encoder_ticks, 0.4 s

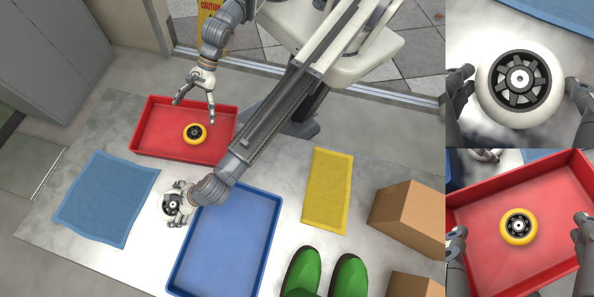R joints -24 88 12 -2 -48 91, 587 67 134, 59 24 -77, 40 -92 2, 126, tips 0 -76 146, 12 74 147, -12 74 147. L joints 16 79 248 32 -56 29, 810 273 20, 52 -31 -80, -53 -85 -3, 110, tips 0 65 145, 12 -63 146, -12 -62 147. Torso joints 692. Camera 708 461 738, -19 -34 -92, -83 56 -4
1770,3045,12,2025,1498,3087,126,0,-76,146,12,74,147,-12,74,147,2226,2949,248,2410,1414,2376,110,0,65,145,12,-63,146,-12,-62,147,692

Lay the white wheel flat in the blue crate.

1770,3045,12,2025,1498,3087,126,0,-76,145,12,74,146,-12,74,147,2226,2952,246,2408,1415,2380,92,0,46,148,12,-47,148,-12,-47,148,692
